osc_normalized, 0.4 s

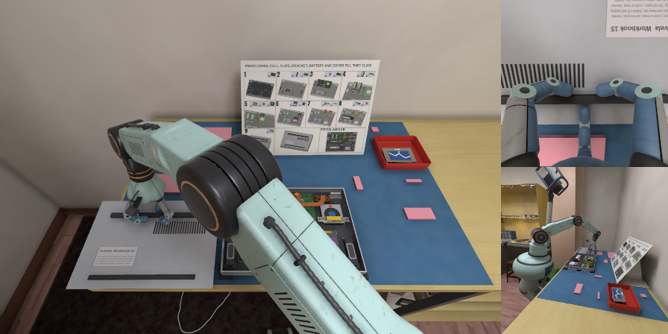R 364 476 16, -28 0 -96, 48 87 -14, 37, tips 0 -27 132, 23 14 132, -22 13 131. Base. Head 0 52. Camera 50 210 648, 62 0 -79, 0 -100 0

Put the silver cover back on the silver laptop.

[0.002, 0.001, -0.005, 0.000, 0.000, 0.000, 0.57, 0.000, 0.032, 0.000, -0.024, -0.018, 0.001, 0.019, -0.019, 0.007, 0.000, 0.000, 0.000, 0.000, 0.000]
